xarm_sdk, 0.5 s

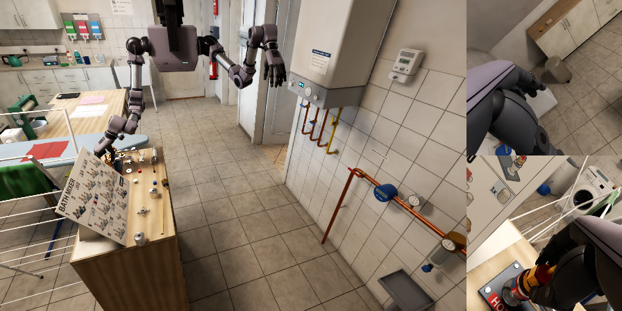R 495 -430 108, 0 1 -100, 41 -91 0, 25, tips 14 24 124, 22 64 125, 5 64 125, -12 43 56, -28 40 51. L 592 425 530, 0 0 -100, -100 0 0, 96, tips 15 12 123, 26 -105 124, 5 -106 125, -16 -106 122, -40 -102 103. Base. Camera 1602 -21 831, -80 22 -57, 25 97 3
right.set_servo_cartesian([494.8, -429.6, 108.2, -179.8, -0.4, 24.3])
right.set_gripper_position(219)
right.move_thumb(14.0, 24.3, 124.3)
right.move_index(21.9, 63.6, 125.0)
right.move_middle(5.0, 64.3, 125.1)
right.move_ring(-11.8, 42.9, 55.6)
right.move_little(-27.8, 40.2, 50.8)
left.set_servo_cartesian([592.5, 425.1, 529.9, -180.0, 0.1, -90.0])
left.set_gripper_position(850)
left.move_thumb(15.0, 12.0, 123.1)
left.move_index(25.9, -105.4, 124.4)
left.move_middle(5.0, -106.2, 125.3)
left.move_ring(-16.1, -106.3, 121.7)
left.move_little(-39.7, -102.0, 103.2)
base.move(0.0, 0.0, 0.0)

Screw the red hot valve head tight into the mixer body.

right.set_servo_cartesian([495.3, -433.0, 108.1, -180.1, 0.0, -24.6])
right.set_gripper_position(71)
right.move_thumb(17.1, 42.0, 119.7)
right.move_index(21.0, 56.7, 123.0)
right.move_middle(5.0, 56.1, 122.0)
right.move_ring(-11.6, 42.2, 56.2)
right.move_little(-27.3, 39.5, 51.4)
left.set_servo_cartesian([592.5, 424.8, 529.8, -180.0, 0.0, -90.0])
base.move(0.1, 0.0, 0.0)
